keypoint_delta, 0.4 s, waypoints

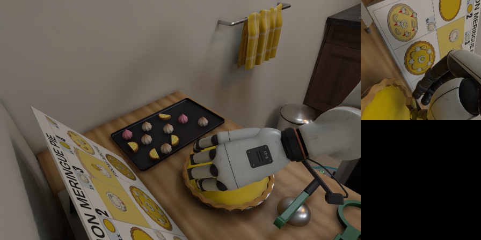R 39 435 358, -47 71 52, -85 -21 -48, 17, tips 19 46 176, 30 85 179, 6 84 177, -18 79 173, -40 82 155. Camera 1370, -3 60 80, 100 6 0

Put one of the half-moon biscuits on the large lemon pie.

R500517499487497494512503509t501502500i500498500m500501500r500500500l500500500
